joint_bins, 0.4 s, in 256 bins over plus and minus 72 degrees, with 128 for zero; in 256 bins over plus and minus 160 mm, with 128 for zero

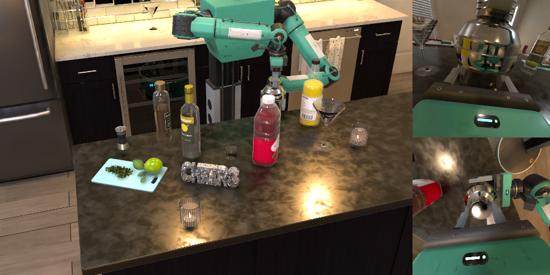R joints 111 25 -103 95 108 -85 3, 586 -72 218, -1 0 -100, -90 44 1, 46. L joints 43 21 -74 111 -34 -50 -104, 603 -85 109, 87 -50 0, -50 -87 -2, 79. Torso joints 840. Base. Camera 2135 -982 1042, -79 31 -52, 37 93 -2

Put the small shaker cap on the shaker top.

128 128 128 128 128 129 128 162 128 128 128 127 127 129 128 255 128 128 128 128
